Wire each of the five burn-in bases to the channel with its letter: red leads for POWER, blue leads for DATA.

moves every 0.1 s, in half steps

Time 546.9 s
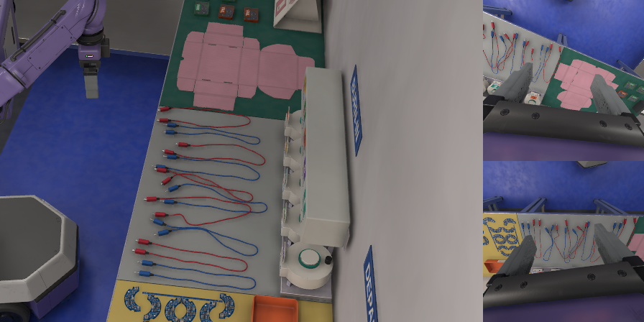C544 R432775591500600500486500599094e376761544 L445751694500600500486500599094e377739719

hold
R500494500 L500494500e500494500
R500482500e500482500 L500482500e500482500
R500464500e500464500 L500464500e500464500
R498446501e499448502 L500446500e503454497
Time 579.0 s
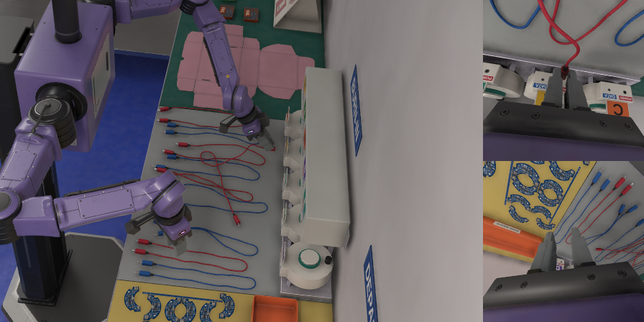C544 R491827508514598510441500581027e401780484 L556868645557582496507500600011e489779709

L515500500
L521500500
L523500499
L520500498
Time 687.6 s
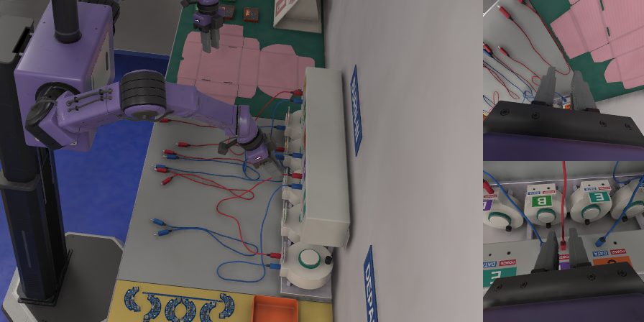C544 R552831581556583507486500599020e468736535 L505827711512598488569500572027e424796749

R391548499498402507500e464552365
R383552499498394507503e459582356
R379552501498390507500e456608359
R378554497495390506504e452620374
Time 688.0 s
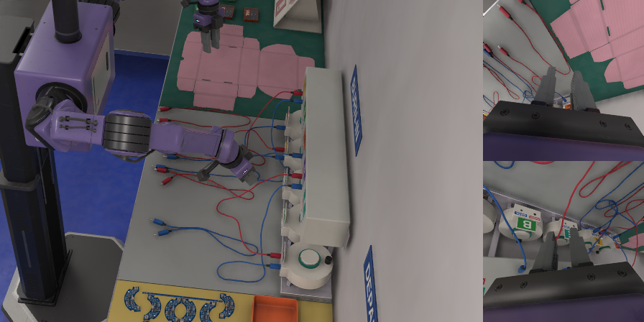C544 R533840580540585534434500575023e462747512 L505827711512598488569500572027e424796749

R377552495495390504500
R376554491495390504500
R376552489495388504500
R375554487492388502500
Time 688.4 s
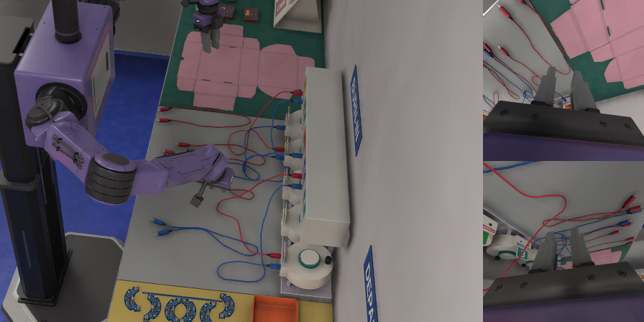C544 R513848579511587548402501521025e455763498 L505827711512598488569500572027e424796749

R375552485492388502500e494546485
R376554483494388500500
R377552480494390500500
R384550481493390498500
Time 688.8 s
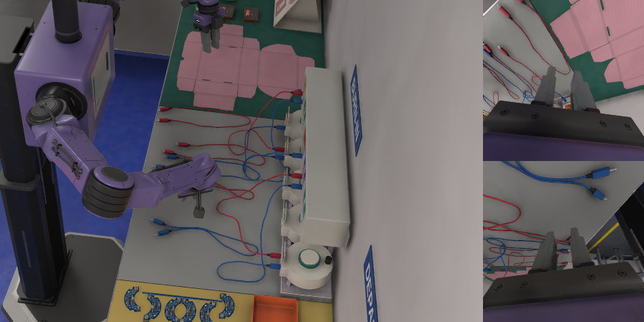C544 R492857577482589541409501458025e454770496 L505827711512598488569500572027e424796749

R398544480493394498500
R418538483495402497500e529516521
R444536486497418497500
R466536489497438497500
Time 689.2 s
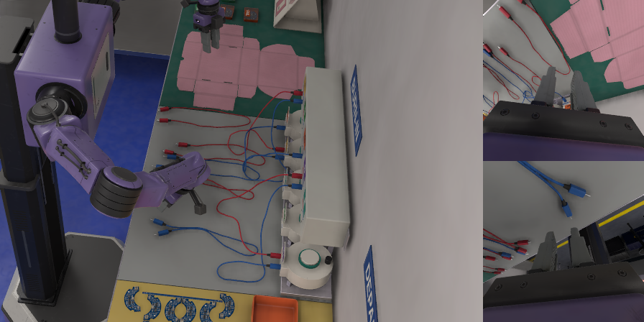C544 R477864574465591522447500415025e459772499 L505827711512598488569500572027e424796749

R484532494498462499500
R495526497499480498500
R499514498
hold
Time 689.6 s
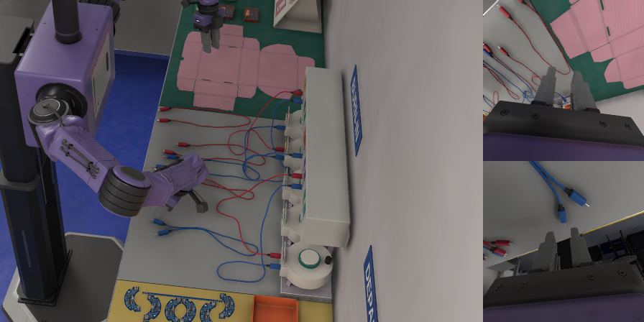C544 R475869573462591515463500407025e462774502 L505827711512598488569500572027e424796749

hold
R500500500
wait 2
R500502500501500502500
R502506499502500506500
